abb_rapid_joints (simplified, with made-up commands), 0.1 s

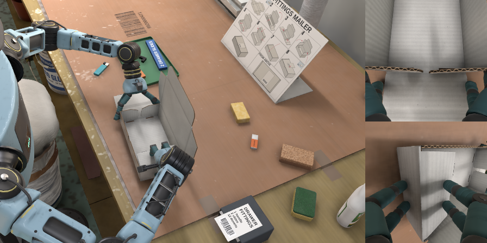R joints 63 42 -70 96 96 -67 -49, 480 -56 52, -4 59 -81, -6 81 59, 52, tips 19 -35 131, 19 33 131, -19 34 131, -19 -34 131. L joints 37 58 -45 102 92 -73 34, 464 189 21, 4 -55 -83, -100 -7 0, 112, tips 18 86 119, 19 -91 117, -19 -77 125, -19 72 128. Torso joints 638. Base. Camera 270 -739 1061, 24 62 -75, 96 -28 8
T_ROB_R: MoveAbsJ [62.7,42.4,-70.0,96.3,96.3,-67.2,-48.7], v10, fine, tool0;
T_ROB_R: g_MoveTo 51.6;
T_ROB_R: Set_thumb [18.5,-35.2,130.7];
T_ROB_R: Set_index [18.6,32.7,130.6];
T_ROB_R: Set_middle [-18.6,34.1,130.7];
T_ROB_R: Set_ring [-18.6,-33.8,130.6];
T_ROB_L: MoveAbsJ [37.4,57.6,-44.5,102.4,92.4,-73.0,34.0], v10, fine, tool0;
T_ROB_L: g_MoveTo 111.7;
T_ROB_L: Set_thumb [18.0,85.9,119.3];
T_ROB_L: Set_index [18.6,-90.7,116.6];
T_ROB_L: Set_middle [-18.6,-76.6,125.3];
T_ROB_L: Set_ring [-18.6,71.9,127.5];
Set_torso [637.7];
Set_base [0.0,0.0,0.0];

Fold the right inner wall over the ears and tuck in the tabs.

T_ROB_R: MoveAbsJ [69.4,35.7,-76.4,95.2,86.4,-75.6,-37.9], v300, fine, tool0;
T_ROB_R: g_MoveTo 48.7;
T_ROB_R: Set_thumb [18.5,-34.5,130.7];
T_ROB_R: Set_index [18.6,30.8,130.5];
T_ROB_R: Set_middle [-18.6,33.3,130.7];
T_ROB_R: Set_ring [-18.6,-29.9,130.5];
T_ROB_L: MoveAbsJ [37.2,57.5,-44.8,102.4,92.2,-72.8,33.4], v30, fine, tool0;
T_ROB_L: Set_thumb [18.5,87.7,118.0];
T_ROB_L: Set_index [18.6,-94.8,112.0];
T_ROB_L: Set_middle [-18.6,-80.2,121.4];
T_ROB_L: Set_ring [-18.6,80.7,120.9];
